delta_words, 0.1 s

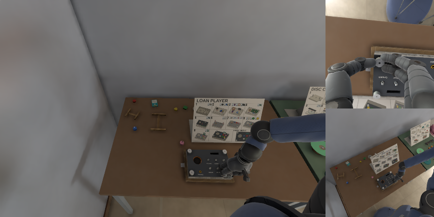R 361 863 312, -1 100 0, -100 -1 1, 11, tips 0 -20 158, 15 11 161, -15 16 162. Base. Camera 923, 0 74 68, 100 0 0

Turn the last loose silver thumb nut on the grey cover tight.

R right 2 down 1 away 5 cw 25 tipright 1 close 11t500516490i500486491m500480488 B500500500
